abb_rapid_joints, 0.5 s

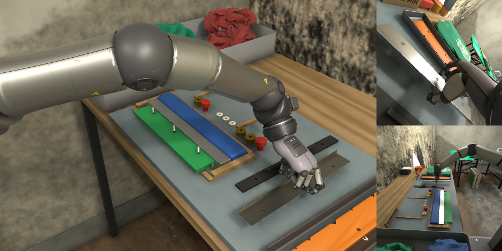R joints 114 37 25 69 -89 -66 115, 564 -406 45, 0 0 -100, 5 -100 0, 20, tips 14 16 91, 15 61 92, 5 37 53, -8 36 47. Torso joints 747. Base. Camera 85 -756 582, 44 69 -57, 83 -55 -3
MoveAbsJ [113.8,36.9,25.1,68.7,-88.5,-65.7,115.0], vmax, fine, tool0;
g_MoveTo 20.2;
Set_thumb [14.0,16.1,90.8];
Set_index [14.9,60.8,91.9];
Set_middle [5.1,37.1,53.1];
Set_ring [-8.5,35.6,46.9];
Set_torso [747.2];
Set_base [0.0,0.0,0.0];

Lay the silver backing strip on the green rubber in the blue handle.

MoveAbsJ [117.5,37.5,24.5,71.8,-88.8,-66.7,114.2], vmax, fine, tool0;
g_MoveTo 5.4;
Set_thumb [14.4,29.4,86.4];
Set_index [16.9,45.5,85.0];
Set_middle [5.1,37.2,53.0];
Set_ring [-8.4,35.7,46.8];
Set_base [-0.1,0.1,0.0];
